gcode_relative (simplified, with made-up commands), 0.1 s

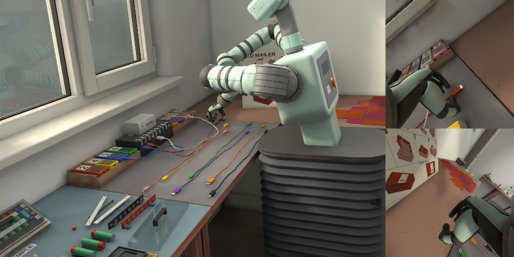R 377 -362 100, 4 -17 -98, -98 -19 0, 9, tips 15 24 90, 14 55 91, 6 36 62. L 493 -218 9, 0 -18 -98, -99 -11 2, 12, tips 14 -23 90, 14 -58 92, 6 -37 57. Base. Camera -238 1489 573, 43 -85 -30, -90 -42 -8

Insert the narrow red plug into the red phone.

T2 G91 G1 X0.0 Y3.2 Z1.4 A0.0 B0.0 C0.0 S12.5
T2 M100 (thumb) 0.2 0.5 1.0
